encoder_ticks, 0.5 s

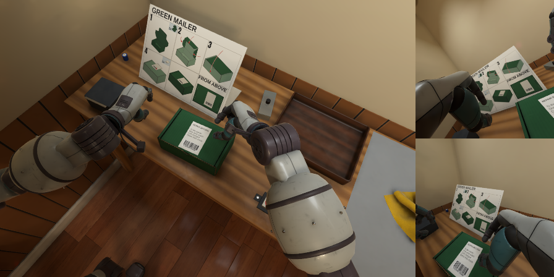R joints 53 46 -52 113 62 -52 43, 625 -34 188, -18 52 -84, 94 35 2, 17, tips 20 32 151, 26 84 156, 9 54 88. L joints 14 28 -27 135 -27 -82 51, 566 208 182, 46 19 -87, -82 -27 -50, 13, tips 21 -35 153, 23 -81 155, 9 -54 92. Torso joints 543. Camera 264 -209 832, 42 25 -87, 55 -83 3
2654,2568,1455,3328,2756,1462,2536,17,20,32,151,26,84,156,9,54,88,2205,2369,1746,3589,1736,1120,2628,13,21,-35,153,23,-81,155,9,-54,92,543

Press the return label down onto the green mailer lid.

2654,2631,1485,3372,2819,1452,2521,19,21,30,152,24,86,155,9,54,93,2205,2369,1746,3588,1735,1119,2628,12,21,-35,153,23,-81,155,9,-54,92,543
